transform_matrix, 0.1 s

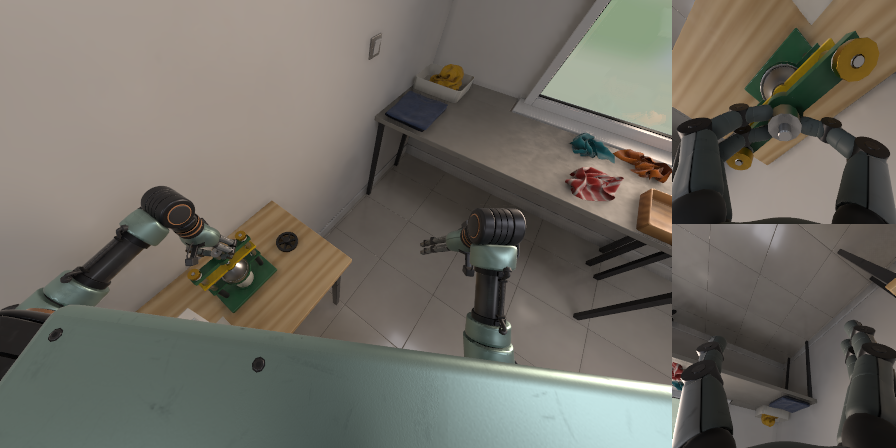R 437 -283 264, 27 -11 -96, 1 99 -12, 126, tips 0 -75 146, 12 74 147, -12 74 147. L 352 384 236, 0 0 -100, -16 99 0, 24, tips 0 23 129, 12 -19 131, -12 -18 130. Base. Camera 121 10 842, 53 6 -85, 12 -99 0
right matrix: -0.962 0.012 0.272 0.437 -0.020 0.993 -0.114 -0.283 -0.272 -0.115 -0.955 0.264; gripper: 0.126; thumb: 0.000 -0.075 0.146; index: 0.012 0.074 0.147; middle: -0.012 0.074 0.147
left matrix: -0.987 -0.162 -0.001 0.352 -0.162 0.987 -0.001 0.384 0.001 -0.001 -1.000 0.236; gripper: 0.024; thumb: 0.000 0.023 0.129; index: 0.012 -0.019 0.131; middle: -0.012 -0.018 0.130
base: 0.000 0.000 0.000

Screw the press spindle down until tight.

right matrix: -0.962 0.012 0.273 0.436 -0.020 0.993 -0.114 -0.283 -0.273 -0.115 -0.955 0.264
left matrix: -0.956 0.294 0.000 0.353 0.294 0.956 0.003 0.384 0.001 0.003 -1.000 0.236; gripper: 0.009; thumb: 0.000 0.016 0.126; index: 0.012 -0.011 0.128; middle: -0.012 -0.012 0.127
